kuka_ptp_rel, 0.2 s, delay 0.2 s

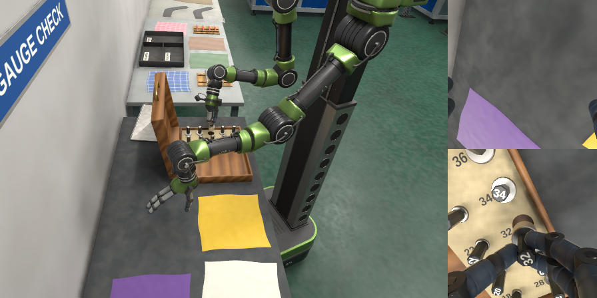R joints 11 -20 122 33 -82 122, 363 -217 106, -4 0 -100, -67 -74 3, 5, tips 0 -11 144, 12 11 146, -12 12 146. L joints 0 37 56 0 -104 0, 726 221 135, 48 0 -88, -88 0 -48, 126, tips 0 75 145, 12 -74 147, -12 -74 147. Torso joints 781. Base. Camera 919 875 1015, -38 -65 -66, -89 45 7

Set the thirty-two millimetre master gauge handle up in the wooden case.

R: GRIP(0.0)
L: PTP_REL {A1 0.00, A2 -0.05, A3 0.11, A4 0.00, A5 -0.05, A6 0.00}
